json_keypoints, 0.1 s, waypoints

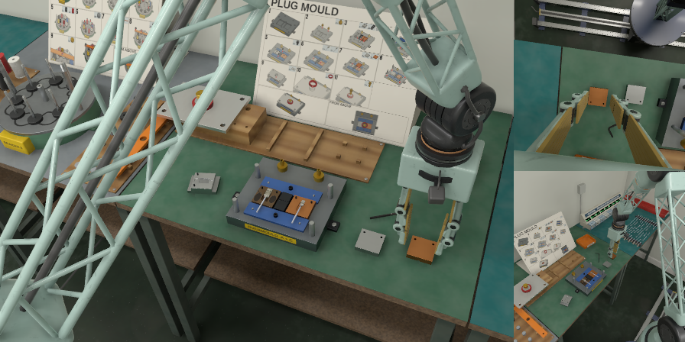R 603 -415 831, -1 0 -100, -1 100 0, 57. Base. Camera -55 -458 1672, 60 36 -72, 44 -90 -9
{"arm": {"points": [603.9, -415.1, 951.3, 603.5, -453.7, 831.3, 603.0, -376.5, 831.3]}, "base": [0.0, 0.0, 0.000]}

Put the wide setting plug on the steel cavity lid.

{"arm": {"points": [590.9, -343.1, 991.3, 591.0, -375.4, 871.4, 590.2, -311.3, 871.3]}, "base": [0.0, 0.2, 0.000]}
